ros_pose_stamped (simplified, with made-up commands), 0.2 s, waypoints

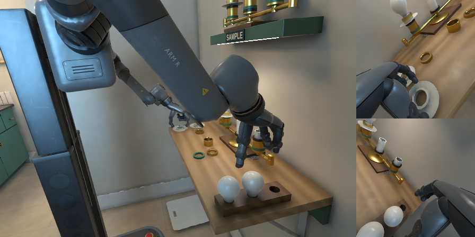R 416 -417 168, -1 0 -100, 97 24 -1, 96, tips 17 -13 122, 29 107 123, 6 107 125, -13 40 67. L 422 228 24, -1 -1 -100, -93 36 0, 42, tips 17 -6 121, 27 -85 120, 6 -44 75, -13 -40 66. Base. Camera 124 -769 421, 26 91 -33, 95 -31 -9
right_pose: {position: {x: 0.4158, y: -0.4170, z: 0.1678}, orientation: {x: -0.616, y: -0.788, z: 0.000, w: 0.004}}
right_gripper: {position: 0.0960}
right_thumb: {thumb_x: 0.0167, thumb_y: -0.0125, thumb_z: 0.1218}
right_index: {index_x: 0.0291, index_y: 0.1066, index_z: 0.1232}
right_middle: {middle_x: 0.0056, middle_y: 0.1067, middle_z: 0.1245}
right_ring: {ring_x: -0.0131, ring_y: 0.0402, ring_z: 0.0666}
left_pose: {position: {x: 0.4221, y: 0.2283, z: 0.0242}, orientation: {x: 0.564, y: -0.826, z: 0.003, w: 0.005}}
left_gripper: {position: 0.0422}
left_thumb: {thumb_x: 0.0174, thumb_y: -0.0058, thumb_z: 0.1207}
left_index: {index_x: 0.0272, index_y: -0.0853, index_z: 0.1205}
left_middle: {middle_x: 0.0056, middle_y: -0.0436, middle_z: 0.0748}
left_ring: {ring_x: -0.0131, ring_y: -0.0403, ring_z: 0.0663}
base: {forward: 0.0000, left: 0.0000, turn_left: 0.000}

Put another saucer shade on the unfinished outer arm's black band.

right_pose: {position: {x: 0.4161, y: -0.4170, z: 0.1680}, orientation: {x: -0.616, y: -0.788, z: 0.000, w: 0.004}}
right_thumb: {thumb_x: 0.0169, thumb_y: -0.0125, thumb_z: 0.1223}
right_index: {index_x: 0.0294, index_y: 0.1066, index_z: 0.1233}
right_middle: {middle_x: 0.0056, middle_y: 0.1064, middle_z: 0.1248}
right_ring: {ring_x: -0.0133, ring_y: 0.0401, ring_z: 0.0662}
left_pose: {position: {x: 0.4223, y: 0.2273, z: 0.0121}, orientation: {x: 0.563, y: -0.826, z: 0.003, w: 0.005}}
left_gripper: {position: 0.0375}
left_thumb: {thumb_x: 0.0174, thumb_y: -0.0098, thumb_z: 0.1137}
left_index: {index_x: 0.0272, index_y: -0.0813, index_z: 0.1135}
left_middle: {middle_x: 0.0056, middle_y: -0.0434, middle_z: 0.0747}
left_ring: {ring_x: -0.0132, ring_y: -0.0407, ring_z: 0.0665}
